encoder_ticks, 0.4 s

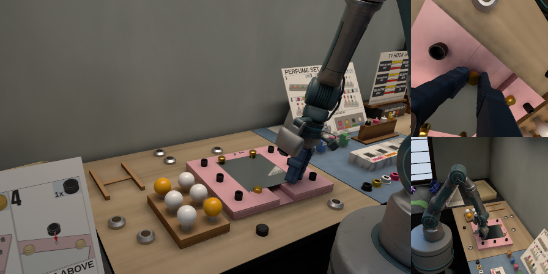R joints 10 26 134 31 26 -64, 410 -11 48, 1 23 -97, -43 88 20, 21. Torso joints 114. Base. Camera -226 569 514, 83 -40 -39, -42 -91 4
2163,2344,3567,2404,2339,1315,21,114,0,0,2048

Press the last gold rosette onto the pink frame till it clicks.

2163,2371,3566,2429,2318,1286,0,114,0,0,2048
